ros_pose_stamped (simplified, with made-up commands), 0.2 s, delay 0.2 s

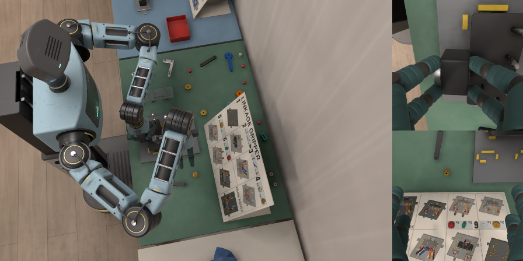R 403 -224 280, 0 0 -100, 0 100 0, 112, tips 19 -66 131, 19 66 131, -19 66 131, -19 -66 131. L 247 -71 80, 0 1 -100, 100 0 0, 26, tips 19 18 130, 19 -25 130, -19 -25 130, -19 18 130. Base. Camera 396 -600 1371, 5 36 -93, 98 -18 -2
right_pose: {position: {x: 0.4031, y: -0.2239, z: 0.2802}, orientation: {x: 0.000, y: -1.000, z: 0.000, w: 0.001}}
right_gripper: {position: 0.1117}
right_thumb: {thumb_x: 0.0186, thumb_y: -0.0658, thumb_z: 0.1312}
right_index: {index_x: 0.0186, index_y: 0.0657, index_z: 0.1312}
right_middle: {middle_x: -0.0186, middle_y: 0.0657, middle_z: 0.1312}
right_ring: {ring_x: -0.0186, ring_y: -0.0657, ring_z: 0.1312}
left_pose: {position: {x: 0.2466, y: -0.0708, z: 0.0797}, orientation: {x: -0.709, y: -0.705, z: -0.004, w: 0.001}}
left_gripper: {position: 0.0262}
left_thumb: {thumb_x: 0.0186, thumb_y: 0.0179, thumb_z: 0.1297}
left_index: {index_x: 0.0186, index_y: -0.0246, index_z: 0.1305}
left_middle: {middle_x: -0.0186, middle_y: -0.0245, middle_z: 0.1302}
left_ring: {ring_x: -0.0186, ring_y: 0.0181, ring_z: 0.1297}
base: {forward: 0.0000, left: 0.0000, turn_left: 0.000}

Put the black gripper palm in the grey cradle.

right_pose: {position: {x: 0.4031, y: -0.2240, z: 0.2802}, orientation: {x: 0.000, y: -1.000, z: 0.000, w: 0.001}}
left_pose: {position: {x: 0.2451, y: -0.0708, z: 0.0620}, orientation: {x: -0.706, y: -0.709, z: -0.004, w: 0.001}}
left_gripper: {position: 0.0112}
left_thumb: {thumb_x: 0.0186, thumb_y: -0.0030, thumb_z: 0.1207}
left_index: {index_x: 0.0186, index_y: 0.0097, index_z: 0.1142}
left_middle: {middle_x: -0.0186, middle_y: 0.0091, middle_z: 0.1150}
left_ring: {ring_x: -0.0186, ring_y: -0.0126, ring_z: 0.1132}
